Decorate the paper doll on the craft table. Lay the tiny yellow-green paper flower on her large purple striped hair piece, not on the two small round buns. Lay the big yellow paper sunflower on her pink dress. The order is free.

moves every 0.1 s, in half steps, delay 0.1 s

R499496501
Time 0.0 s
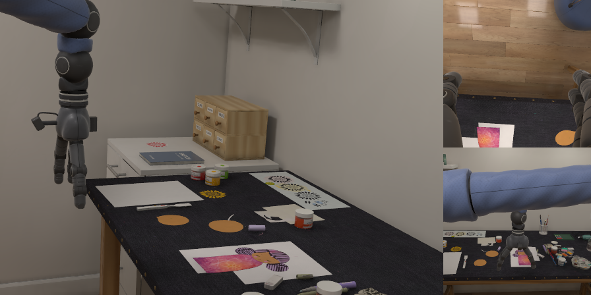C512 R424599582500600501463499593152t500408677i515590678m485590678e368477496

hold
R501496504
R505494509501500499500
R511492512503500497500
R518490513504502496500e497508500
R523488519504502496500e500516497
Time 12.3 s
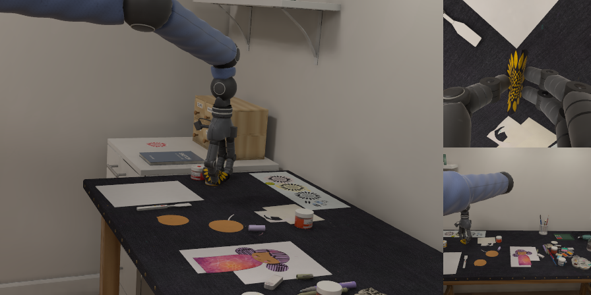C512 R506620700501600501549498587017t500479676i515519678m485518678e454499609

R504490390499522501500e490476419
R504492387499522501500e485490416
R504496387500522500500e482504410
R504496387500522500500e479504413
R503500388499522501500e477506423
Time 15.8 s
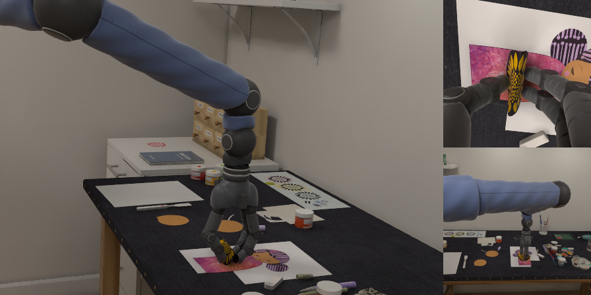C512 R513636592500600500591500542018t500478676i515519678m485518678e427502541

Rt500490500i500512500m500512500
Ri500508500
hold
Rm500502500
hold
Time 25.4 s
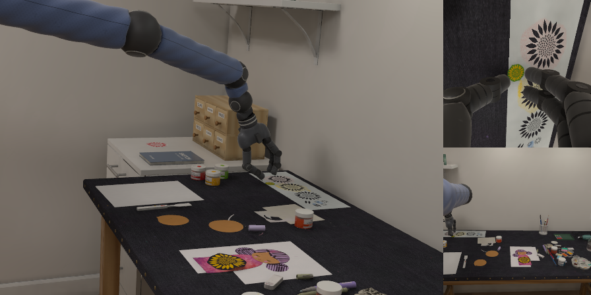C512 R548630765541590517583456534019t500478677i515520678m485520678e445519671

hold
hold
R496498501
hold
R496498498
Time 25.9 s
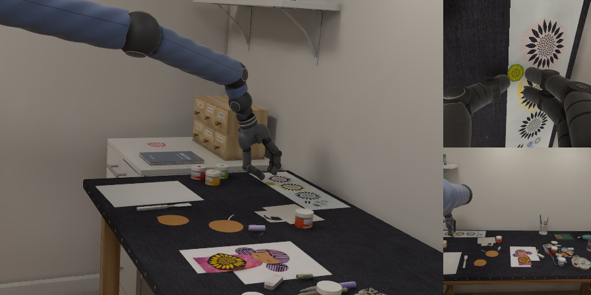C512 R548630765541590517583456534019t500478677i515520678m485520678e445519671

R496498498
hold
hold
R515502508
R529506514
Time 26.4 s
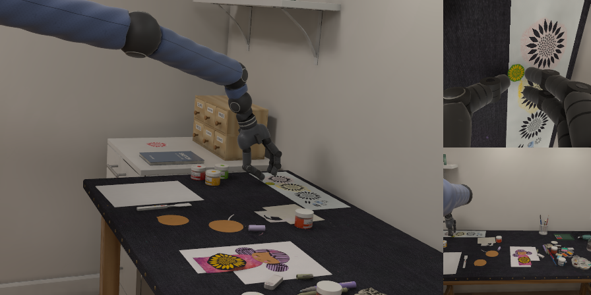C512 R548631765541590517583456534019t500478677i515520678m485520678e445519671

R528512515
R519510509
R508508503e444538590
R499506501e452534569
R494502497e467526544
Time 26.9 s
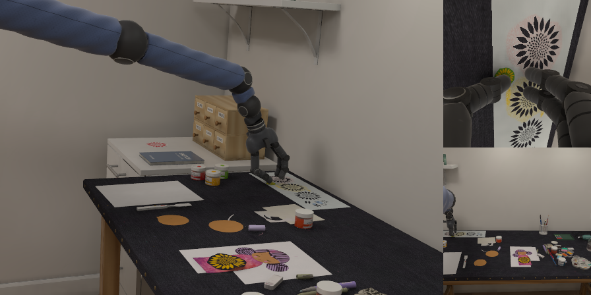C512 R556634768541590517583456534017t500480676i515520678m485520678e432527694

hold
Rt500497501
hold
R489504494t500496501
R482512487500502500500
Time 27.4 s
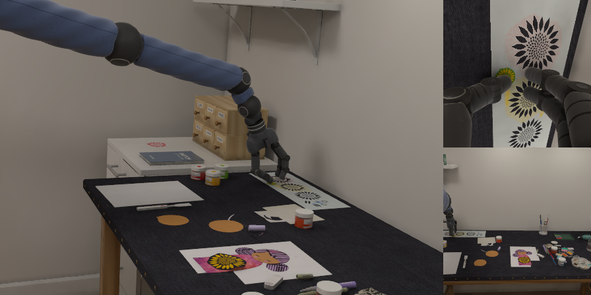C512 R556634768541590517583456534017t500481676i515520678m485520678e431528696

R477504484t500495502e541498421
R474496478501500499500t500492503e550498404
R471492475t500489504e540500414
R470494476t500489504
R471498481
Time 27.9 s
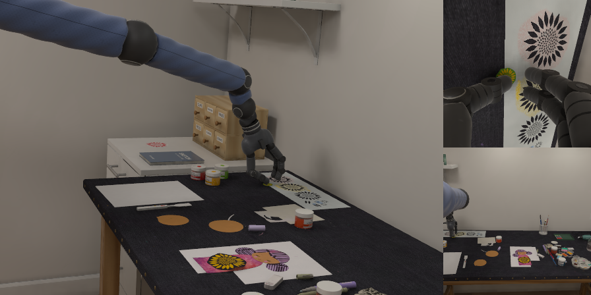C512 R551634764542589517583455533017t500481676i515520678m485520678e442525675

R481500488t500491503
hold
hold
hold
R484500485
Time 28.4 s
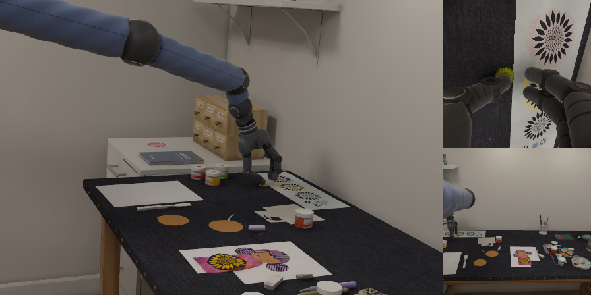C512 R548634762542589517583455533018t500479676i515520678m485520678e445524667

R471500472t500491502
R462502459
R455502455t500491502
R452502452
R452502452e512498431
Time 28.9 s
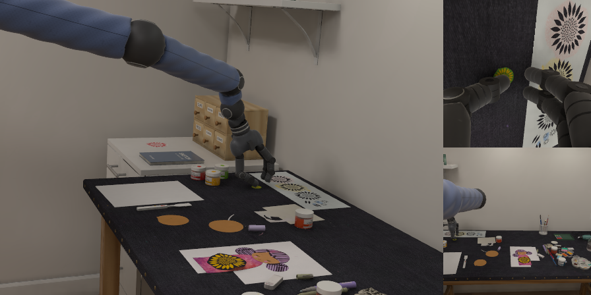C512 R541634754542589517583455533020t500478676i515520678m485520678e449524652

R452502454
R458502457t500492503
R464504465t500493503
R473502474
R482494484t500493502
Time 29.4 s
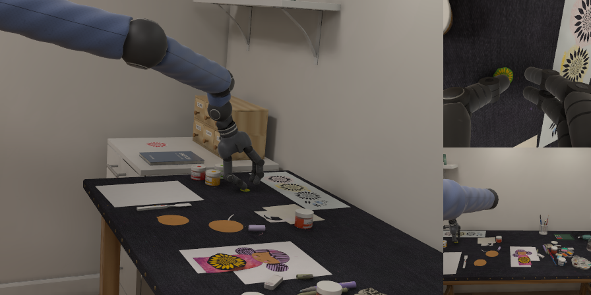C512 R531634744542589517583455533019t500478677i515520678m485520678e452523635

R490488495497498503500t500493502
R497486500494500511500
R500486503491500522500t500498501
R500484503489500529500t500504499
R500486503488500531500t500506498
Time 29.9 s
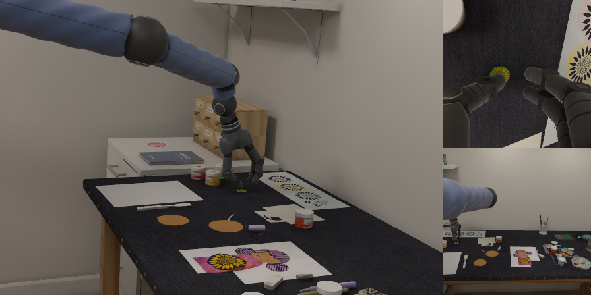C512 R530632742532594513587466535026t500472679i515520678m485520678e452521637

R498488504486500529500t500506498
R496488504488500528500
R494492503491500522500e470492626
R494494503492502515500e466494613
R492504500492502512500
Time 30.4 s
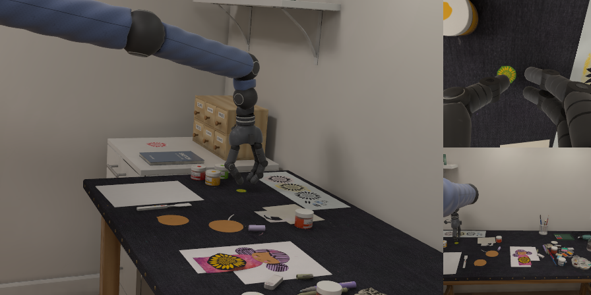C512 R530631743507600504593492537020t500478677i515520678m485520678e446517667

R489514494492500512500e447516628
R490502498494500511500e436520636
R501476507e441520615
R497474508e461520567
hold
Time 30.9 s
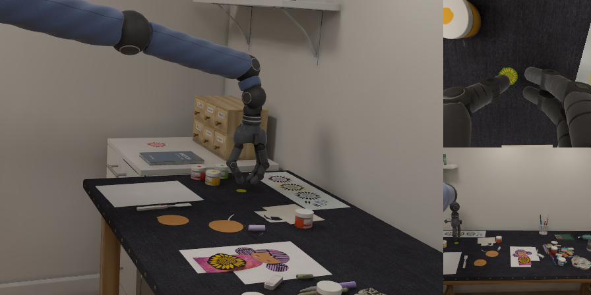C512 R530630744499600500593500537019t500478677i515520678m485520678e435520692

R490498493
hold
hold
R486498494
R479508484497500497500e526498457
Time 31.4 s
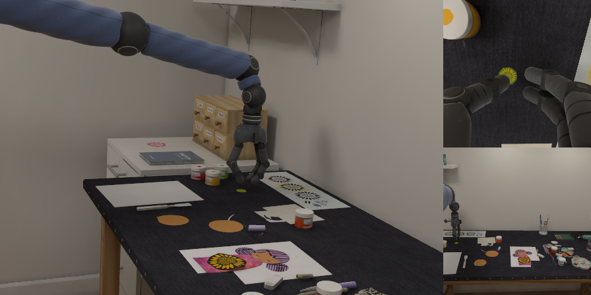C512 R530631744500600500593500537019t500478677i515520678m485520678e435520692

R475518474496500496500e544492418
R480512475e535492432
R484504485
hold
R491496503
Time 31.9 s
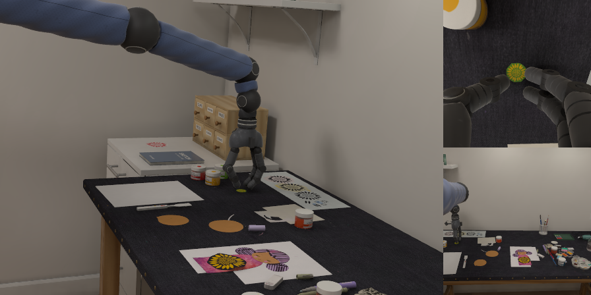C512 R528634740502600498593499537019t500478677i515520678m485520678e443516676

hold
R493498498
R494506497
R494516497
R493522498
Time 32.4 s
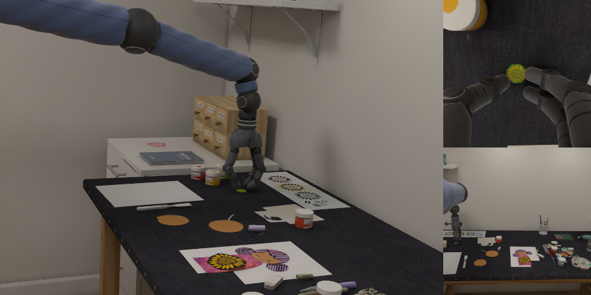C512 R528636740501600498593500537019t500478677i515520678m485520678e442518678

R496516498499500499500
R494514497
Rt500501500
R494514497
Ri500501501
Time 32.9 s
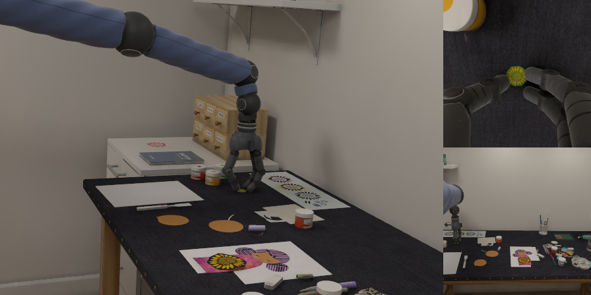C512 R528636740501600498593500537019t500478676i515520677m485520678e440520681

Rt500502499i500499500m500499499
Rt500506498i500497499m500496499
Rt500509497i500494498m500493498
Rt500510497i500493498m500493498
hold
R492510497
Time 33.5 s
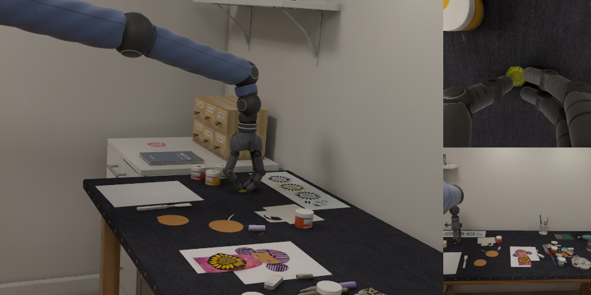C512 R528637740501600498593499537010t500483674i515517676m485515676e440520681

Rt500505499
hold
R490506495500500500500
R490496495504500499500
R489492502504500499500t500505498i500494499m500499500
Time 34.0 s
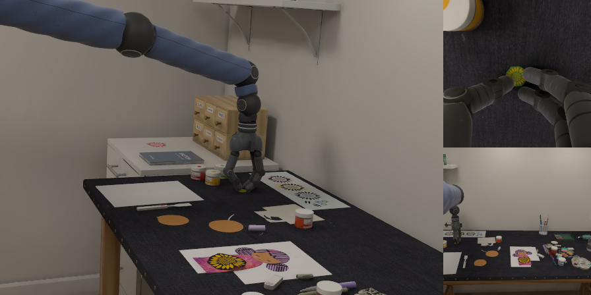C512 R528637740501600499593499537008t500484674i515517676m485512675e441520681

R486494508t500505498
R484494515m500498500
Ri500493498
R493496501
Rt500505499
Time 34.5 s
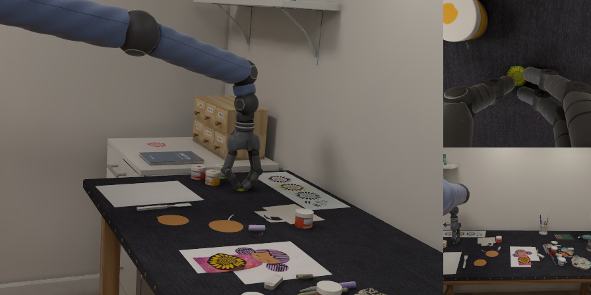C512 R526636742502600501593498537006t500486674i515517677m485511675e443518675

Rt500503500i500494499m500501501
R491498505t500501500i500496499m500502501
R488498517t500501500
R487498518t500501500i500496499
R490496510t500501500i500497499m500502501
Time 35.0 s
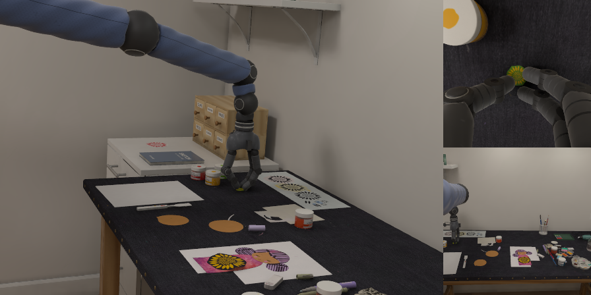C512 R526636744502600501593498537007t500485675i515517677m485512676e443518676

Ri500497500
Rt500501500i500498500
hold
R493496498
R493492498
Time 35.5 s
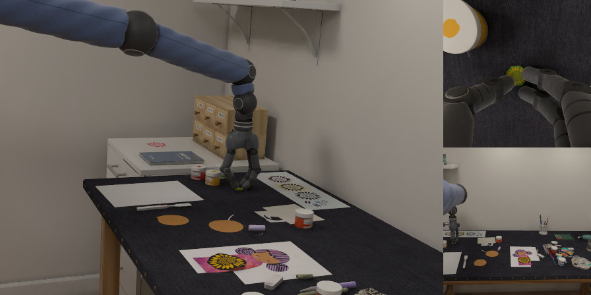C512 R525636745502600501593498537008t500485676i515516678m485513677e442518677

R494490500
R494482500
R494472500
R494458497
R494450497
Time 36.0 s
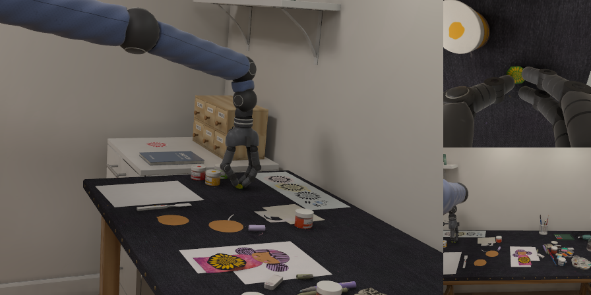C512 R525633745502600501593498537007t500485676i515516678m485513677e443516676

R494458497
R494478500
hold
hold
hold
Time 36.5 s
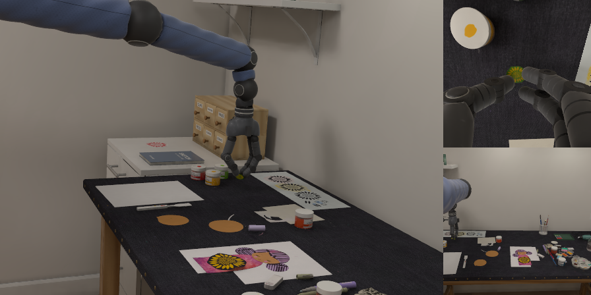C512 R525626745502600501593498537007t500485676i515516678m485513677e445512673

hold
hold
R494496497
R494496497
hold
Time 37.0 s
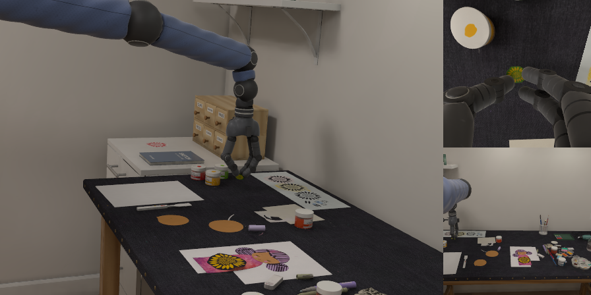C512 R525626745502600501593498537007t500485676i515516678m485513677e445512672

hold
R496490481
R500484459
R508482430e521476431
R509486413501498501500e521474417
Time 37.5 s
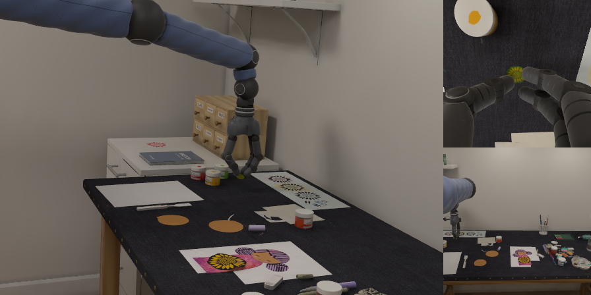C512 R526624739502600501593498537007t500485676i515516678m485513677e447510666

R511488397e522482412
R511490391e516492409
R511492391500498500500e513494408
R512494393e510496417
R514492392
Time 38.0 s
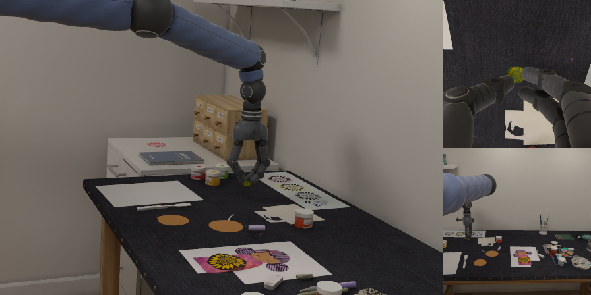C512 R529623712502600501592498539007t500485676i515516678m485513677e454504639

R514494392
R511498391500498503500
R509498393
R511498391e498500436
R514498392e492494439
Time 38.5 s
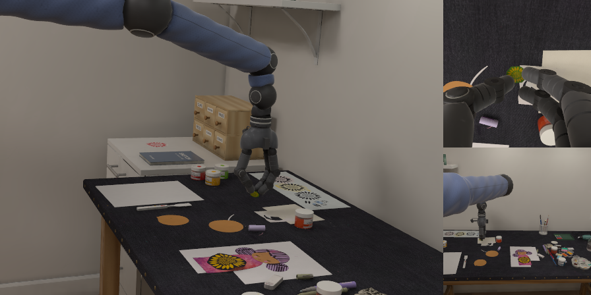C512 R534622680501600501592499540007t500485676i515516678m485513677e454502611

R514498392499498499500
R512500390
R512502393
R512502393
R512504393499498501500e491504461
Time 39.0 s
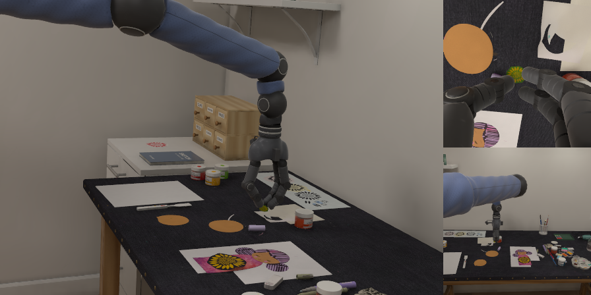C512 R538623654501600501591498540007t500485676i515516678m485513677e451501596

R512508393e491504467
R514508394500498500500e489510464
R511510391e491512464
R511514394
R511518400
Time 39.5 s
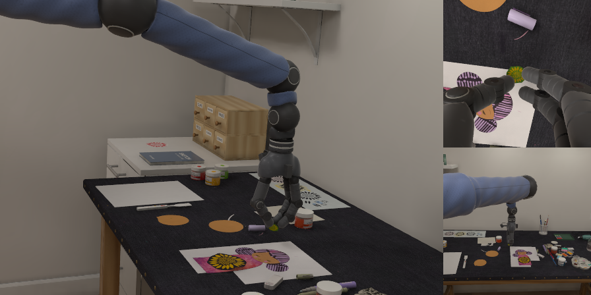C512 R542627623501600501591499542007t500485676i515516678m485513677e447501580

R510520414
R507522431
R503522456
R500520473
R498514489
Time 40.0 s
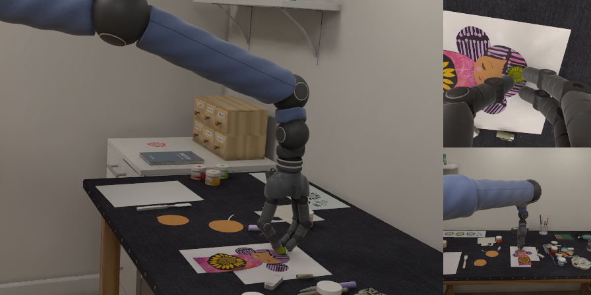C512 R545634606500600501591499542007t500485676i515516678m485513677e445505576

R497510494
R497504500
R497500500
hold
hold
hold
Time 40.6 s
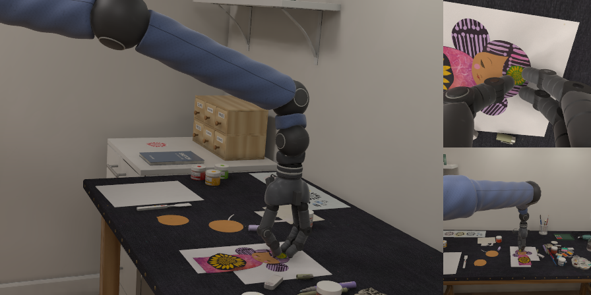C512 R545636605501600501591499542007t500485676i515516678m485513677e445507576

hold
R497496503
R498494504
hold
R497496503
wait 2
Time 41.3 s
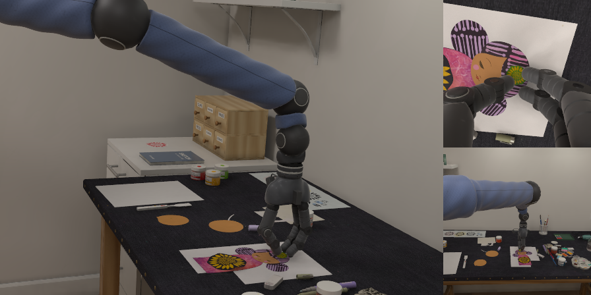C512 R545636606501600501591499542007t500485676i515516678m485513677e446507577

hold
R496496501t500499500m500501501
R494496500t500497501i500501500m500503501
Rt500491501i500507500m500509501
R494496500t500490500i500509500m500510500
Rt500492500m500508500
hold
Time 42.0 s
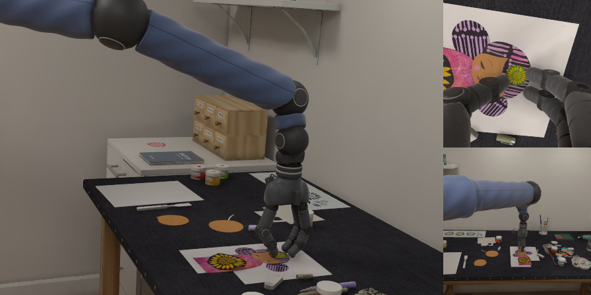C512 R545636606501600501591499542023t500476676i515522678m485521678e445507576

hold
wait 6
R497488500
R497478500t500495500i500505500m500505500
R494462500t500489500i500511500m500511500
R492450500m500511500
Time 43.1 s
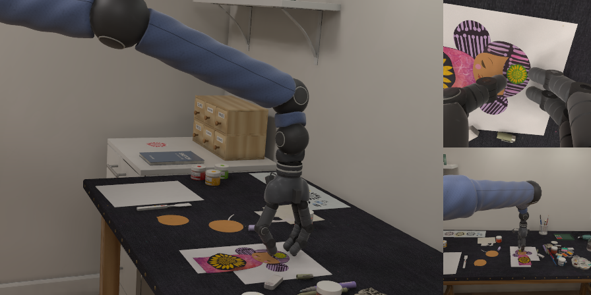C512 R545634605501600501591499542029t500473676i515525678m485525678e445506576

R489432497
R482420495
R475424493
R472436491
R475452491
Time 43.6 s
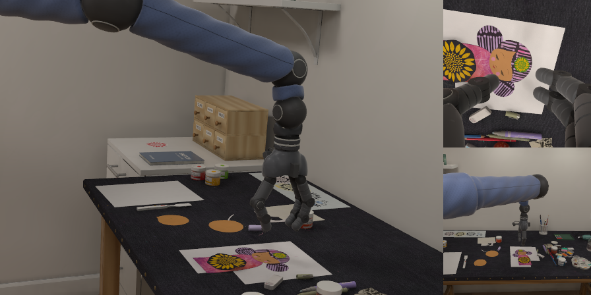C512 R541618604501600501591498542050t500463676i515535678m485535678e442497566

R479466495
R487482498
R494492500
hold
R496496501
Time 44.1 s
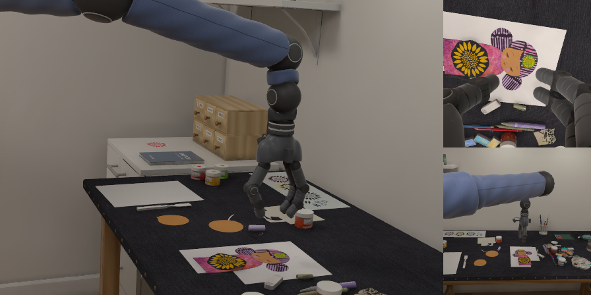C512 R538611603501600501591499542050t500463676i515535678m485536678e439493561

hold
hold
hold
hold
hold
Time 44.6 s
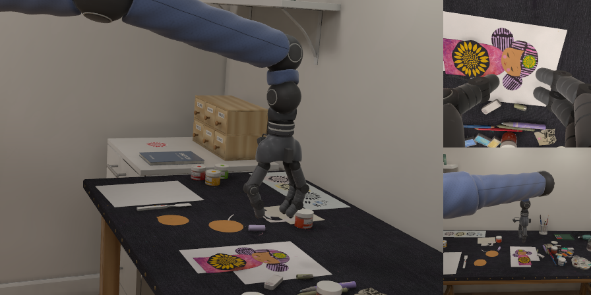C512 R537611603501600501591499542050t500463676i515535678m485536678e439493561

hold
hold
hold
hold
hold
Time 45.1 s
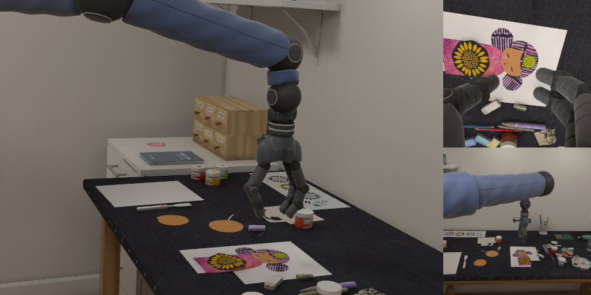C512 R538611603501600501591499542050t500463676i515535678m485536678e439493561

done
